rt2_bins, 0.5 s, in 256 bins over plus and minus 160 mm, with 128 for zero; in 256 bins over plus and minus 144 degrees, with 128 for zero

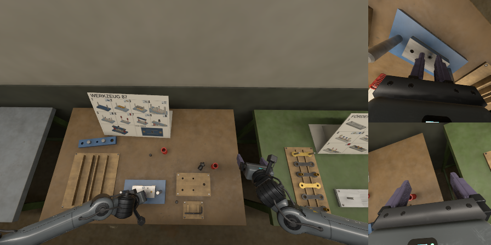R 311 -302 235, 62 -10 -78, -15 -99 0, 94. L 146 220 79, 8 -4 -100, -39 92 -7, 26. Base. Head 0 69. Camera 216 0 950, 36 0 -93, 0 -100 0

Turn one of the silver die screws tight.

0 128 128 128 128 128 128 0 129 127 117 130 131 147 185 128 128 128 128 128
